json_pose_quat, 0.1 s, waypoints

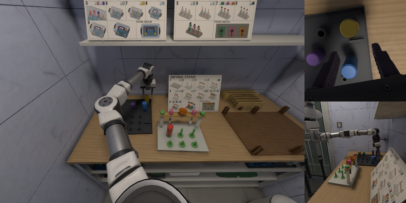R 936 30 152, 22 3 -98, 9 -100 -1, 55. Base. Camera 255 -1 636, 76 -1 -65, -1 -100 0
{"arm": {"position": [0.936, 0.030, 0.152], "rotation": [0.012, -0.993, -0.045, -0.111], "gripper": 0.055}, "base": [0.000, 0.000, 0.000]}

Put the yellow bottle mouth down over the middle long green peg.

{"arm": {"position": [0.965, 0.036, 0.140], "rotation": [0.010, -0.989, -0.076, -0.126]}}
